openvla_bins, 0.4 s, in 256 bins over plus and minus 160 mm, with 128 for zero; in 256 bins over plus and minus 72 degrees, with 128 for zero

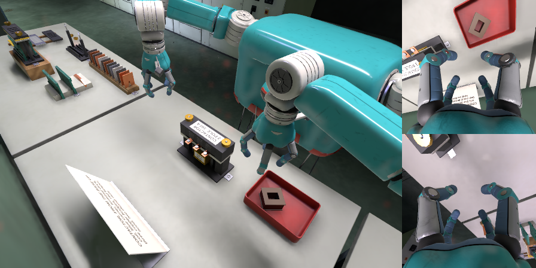R -134 -147 699, -3 70 71, -86 -37 34, 60, tips 0 -37 123, 37 0 123, 0 37 123, -36 0 123. L 146 55 507, -3 71 70, 93 27 -23, 60, tips 0 37 123, 36 0 123, 0 -36 123, -37 0 124. Base. Camera 588, 3 -71 -70

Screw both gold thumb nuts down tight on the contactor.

122 125 130 128 128 128 121 128 128 128 128 128 128 128 128 128 128 128 128 132 131 123 128 128 128 121 128 128 128 128 128 128 128 128 128 128 128 128 128 128 128
